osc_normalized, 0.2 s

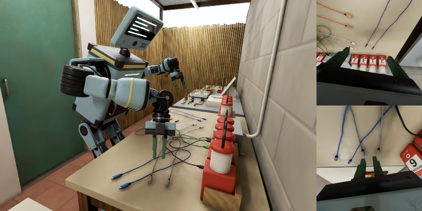R 527 -422 85, 13 -40 -91, 95 32 0, 21. L 394 330 236, 41 -10 -91, 25 97 0, 110. Base. Camera 728 -930 413, -37 90 -25, 92 39 3

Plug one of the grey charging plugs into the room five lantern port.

[-0.074, -0.118, -0.111, -0.007, 0.006, -0.067, 0.62, 0.000, 0.000, 0.000, 0.000, 0.000, 0.000, -1.00, 0.000, 0.000, 0.000]
